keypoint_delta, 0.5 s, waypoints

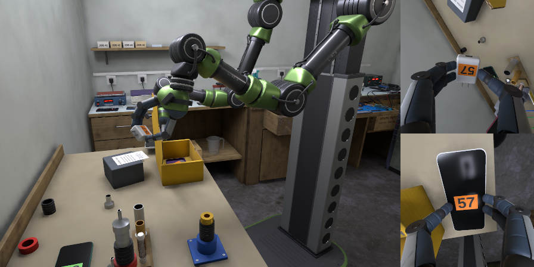R -161 435 1119, -2 100 1, -14 -2 99, 55, tips 0 -36 145, 12 36 146, -12 36 146. L -149 233 675, -72 70 4, 61 65 -45, 35, tips 0 26 145, 12 -26 146, -12 -26 147. Base. Camera 485, 0 34 94, 100 0 0

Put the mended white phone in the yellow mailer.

R552475546437492512394473463t500517496i500488498m500487498 L500500500492490507510510493t500488497i500510498m500511497 B500500500
